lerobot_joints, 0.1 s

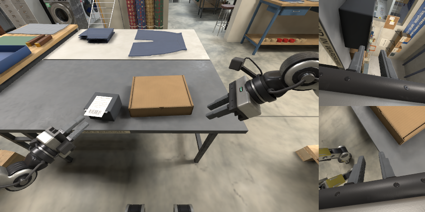R joints 58 71 -58 129 -87 63 -16, 373 -165 174, 20 54 -82, 94 -35 0, 30. L joints 65 81 -127 113 -100 -55 70, 393 291 84, 88 -48 -2, 0 -5 100, 32. Torso joints 408. Base. Head 0 48. Camera 119 0 480, 67 0 -74, 0 -100 0
{"right_j1.pos": 57.6, "right_j2.pos": 71.4, "right_j3.pos": -57.8, "right_j4.pos": 129.4, "right_j5.pos": -87.4, "right_j6.pos": 63.3, "right_j7.pos": -16.3, "right_grip.pos": 27, "left_j1.pos": 64.6, "left_j2.pos": 81.3, "left_j3.pos": -127.4, "left_j4.pos": 112.5, "left_j5.pos": -100.3, "left_j6.pos": -55.4, "left_j7.pos": 69.6, "left_grip.pos": 29, "t1.pos": 408.3, "forward.pos": 0.0, "left.pos": 0.0, "turn_left.pos": 0.0, "pan.pos": 0.0, "tilt.pos": 48.0}

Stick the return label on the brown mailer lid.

{"right_j1.pos": 57.6, "right_j2.pos": 71.4, "right_j3.pos": -57.8, "right_j4.pos": 129.4, "right_j5.pos": -87.5, "right_j6.pos": 63.2, "right_j7.pos": -16.3, "right_grip.pos": 27, "left_j1.pos": 59.5, "left_j2.pos": 78.7, "left_j3.pos": -124.1, "left_j4.pos": 110.3, "left_j5.pos": -99.1, "left_j6.pos": -58.8, "left_j7.pos": 70.7, "left_grip.pos": 29, "t1.pos": 408.9, "forward.pos": 0.0, "left.pos": 0.0, "turn_left.pos": 0.0, "pan.pos": -0.1, "tilt.pos": 48.0}
